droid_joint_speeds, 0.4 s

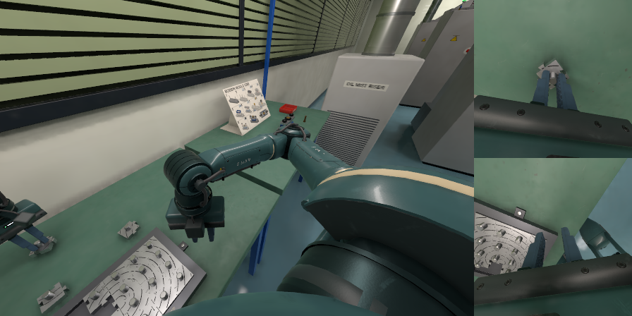R joints 75 41 -77 135 -96 100 129, 302 -121 111, 1 0 -100, -60 -80 0, 28. L joints 88 21 -107 43 -78 77 -129, 626 236 37, 0 0 -100, -50 87 0, 13. Torso joints 402. Base. Camera 97 -56 495, 62 -52 -59, -64 -77 0

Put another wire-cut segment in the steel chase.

[-0.01, 0.00, -0.01, 0.00, -0.01, -0.01, 0.00, 0.74, 0.27, 0.20, -0.10, 0.52, 0.06, 0.05, 1.15, 1.00, 0.004, 0.000, 0.000, 0.000]
